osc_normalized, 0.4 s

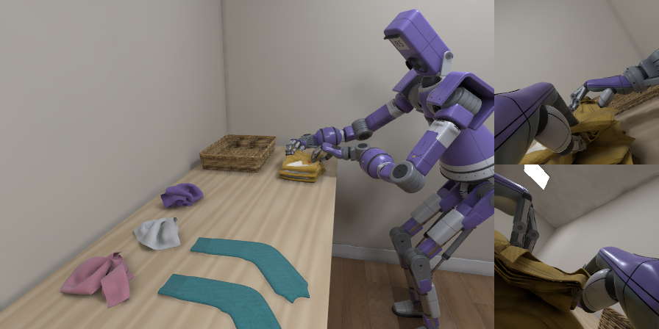R 638 -136 870, 38 71 -59, 28 52 81, 9, tips 17 56 118, 21 81 129, 5 78 127, -12 67 122. L 534 -104 871, 66 -33 -68, -69 11 -72, 3, tips 12 -33 126, 18 -51 126, 3 -51 127, -13 -48 122. Base. Camera 735 1419 1333, 8 -95 -30, -100 -7 -3

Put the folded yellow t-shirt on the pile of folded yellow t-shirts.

[0.000, 0.000, 0.000, 0.000, 0.000, 0.000, 0.81, 0.000, 0.000, 0.000, 0.001, 0.041, -0.008, -0.001, 0.040, -0.006, 0.000, 0.054, -0.002, 0.000, 0.000, 0.000, 0.000, 0.000, 0.000, 1.00, 0.000, 0.000, 0.000, 0.006, -0.153, 0.051, -0.002, -0.114, 0.032, 0.010, -0.046, 0.002, 0.000, 0.000, 0.000]
